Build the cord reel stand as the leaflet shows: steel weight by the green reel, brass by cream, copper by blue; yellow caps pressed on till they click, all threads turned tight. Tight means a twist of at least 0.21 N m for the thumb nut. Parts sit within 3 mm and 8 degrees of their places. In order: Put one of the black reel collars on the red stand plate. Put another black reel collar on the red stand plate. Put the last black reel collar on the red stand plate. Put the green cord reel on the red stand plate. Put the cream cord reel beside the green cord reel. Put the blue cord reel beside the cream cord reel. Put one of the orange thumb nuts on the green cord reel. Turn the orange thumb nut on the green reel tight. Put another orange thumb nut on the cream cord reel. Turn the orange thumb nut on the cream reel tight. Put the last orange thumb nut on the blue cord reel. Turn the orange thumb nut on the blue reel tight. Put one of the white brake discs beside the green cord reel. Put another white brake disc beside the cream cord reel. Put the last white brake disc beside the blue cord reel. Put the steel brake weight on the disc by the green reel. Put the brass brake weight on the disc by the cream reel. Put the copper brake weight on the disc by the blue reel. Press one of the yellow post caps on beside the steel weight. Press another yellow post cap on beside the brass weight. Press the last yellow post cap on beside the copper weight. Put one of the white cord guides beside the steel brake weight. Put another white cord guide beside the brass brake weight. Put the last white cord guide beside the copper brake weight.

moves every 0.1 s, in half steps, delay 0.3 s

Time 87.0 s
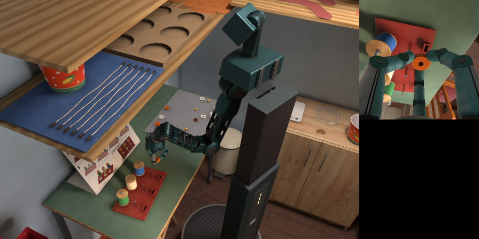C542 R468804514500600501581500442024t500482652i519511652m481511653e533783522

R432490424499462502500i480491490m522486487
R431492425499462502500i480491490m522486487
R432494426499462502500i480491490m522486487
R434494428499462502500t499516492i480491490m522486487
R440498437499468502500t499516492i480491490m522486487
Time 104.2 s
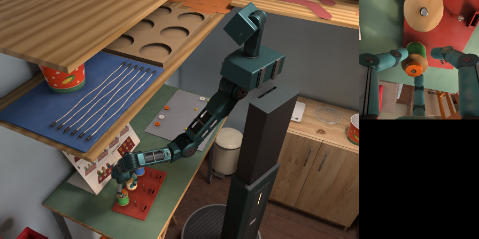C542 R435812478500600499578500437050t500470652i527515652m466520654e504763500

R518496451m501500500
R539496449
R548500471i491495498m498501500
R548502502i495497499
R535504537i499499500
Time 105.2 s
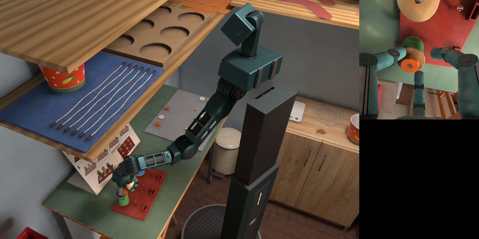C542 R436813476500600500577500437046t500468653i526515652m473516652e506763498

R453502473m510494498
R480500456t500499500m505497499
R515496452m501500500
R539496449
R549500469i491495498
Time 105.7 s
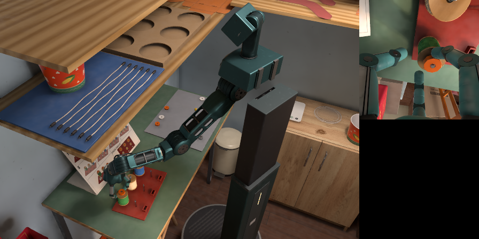C542 R426813476501600500577500437047t500469652i528516652m473516652e497755497

R549504501i495497499
R535504537i499499500
R526504560t500506499
R506504563t500509499
R474496543
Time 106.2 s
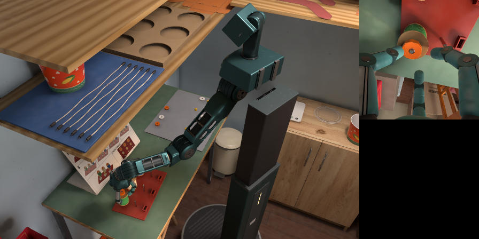C542 R434812468498600499578501437049t500462653i526515652m474515652e503759495

R451498514t500501500m501500500
R435500490t500499500
R441502472t500498500m509495498
R473504459
R514496453m501499499
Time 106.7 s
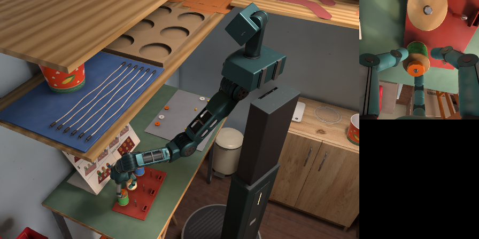C542 R433813478500600499578499438050t500471652i526515652m466520654e503761500

R539498452
R538500475i493496499m499501500
R517502517i494496499
R503502530i499499500
R499500522
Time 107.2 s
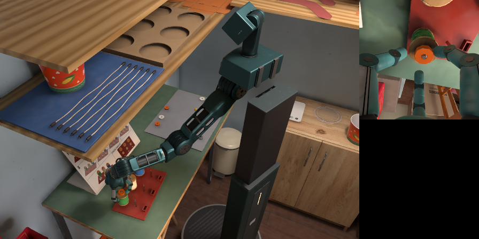C542 R430813470500600500578500437047t500469652i529517653m474515652e498753494

hold
hold
hold
hold
hold
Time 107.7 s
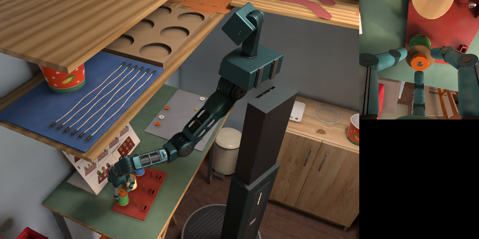C542 R431813474500600499577500437045t500469652i526515653m473515652e502759497

R500500500
R501500498
hold
hold
hold
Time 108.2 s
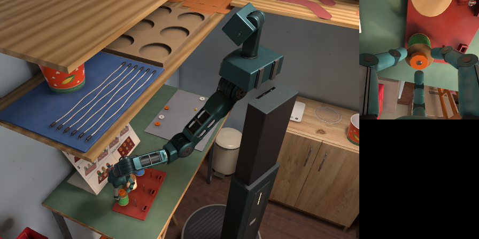C542 R431813473500600500577500437045t500469652i526515653m473515652e502758497

R521498508
R538498520
R515500531
R477500532
R453500513
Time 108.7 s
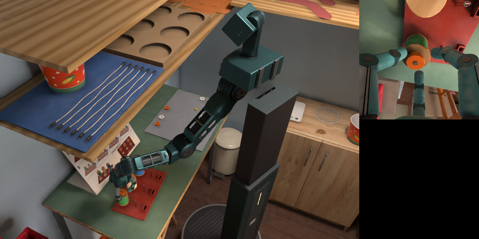C542 R434813474500600500577500437045t500469652i526515653m473516652e503760497

R441500492
R452502471m508496499
R481502454m503498500
R513498451
R539498446
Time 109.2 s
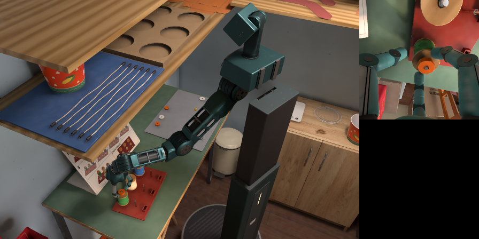C542 R427813476500600500577500437047t500469652i526515653m471516653e499757498

R554500460i492495498m499500500
R554502497i494496498
R537504534i499499499
R526506563t500507499
R508506575t500510498
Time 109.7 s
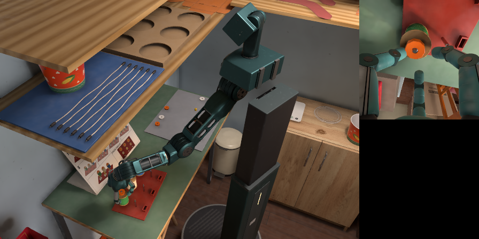C542 R433812467499600500578501437048t500465653i527516653m473515653e501756493

R481498553t500509498i501501501
R459496522t500502500
R445500495t500499500m511494497
R450504467t500498500m511494497
R476504451t500498500
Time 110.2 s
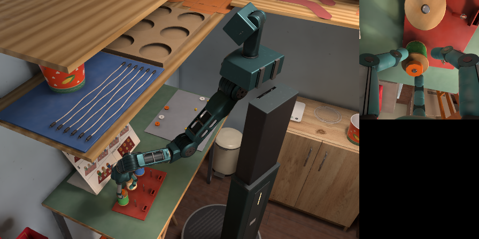C542 R433813478500600499578500437051t500471652i527516652m465520654e504763500

R513498451m501500500
R542498449i493496499
R553500464i490494498m498501501
R550504499
R535504533i499499499
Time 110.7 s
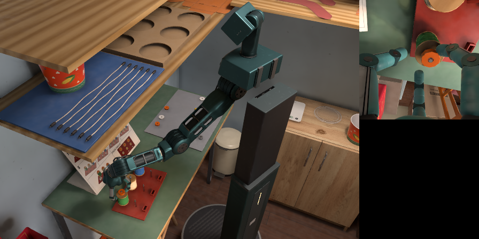C542 R426813473501600501577500437051t500469652i535520654m475515652e497751494

R524506562t500507499i501501500
R507506572t500510498
R483498552t500508498
R459496520t500502500
R443502493t500499500m511494497
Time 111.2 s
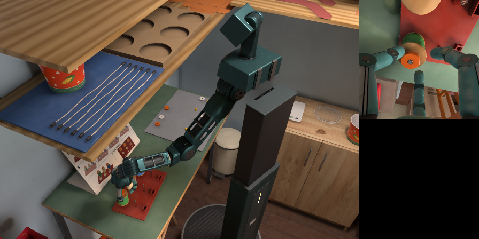C542 R435814474500600500578500437047t500467653i526515652m473516653e506763498

R450504467m510494497
R477502454t500498500m505497499
R512498452m501500500
R540500448i493496499
R554500463i490494498m499501500
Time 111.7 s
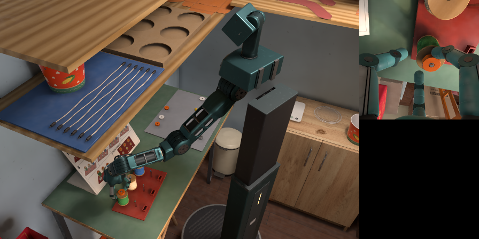C542 R425813475501600501577500437048t500470652i531518653m474515652e497754497

R553502499i495497499
R534504535i499500500
R524506562t500508499
R507506572t500510498
R483498552t500508498i501501500
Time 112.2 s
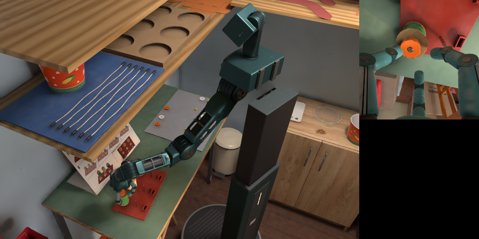C542 R434813467498600499578501437050t500461654i526515652m473515652e503759494

R458498517t500502499
R441502490t500499501
R449504468t500498501m509495498
R476502455
R514498453t500499500m501499500
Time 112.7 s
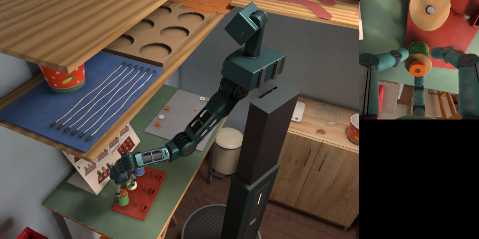C542 R431813477500600499578500437049t500471651i527516652m467519653e502761499

R538500451i493496499
R534502477i490494499
R518502520i495497499
R504502532i499500500
R498500523
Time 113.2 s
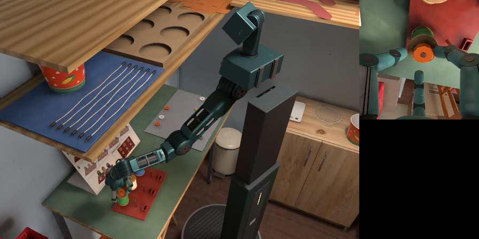C542 R430813469500600500578500437047t500469652i529517652m474515652e498753493

R500500510
hold
R505498504i502501500
R523498509
R535498520
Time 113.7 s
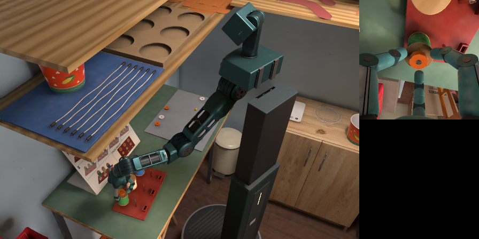C542 R431814473500600499577500437045t500469652i526515652m473515652e501758496

R513500529
R478498531
R452500512
R440502494
R454502472m508495498
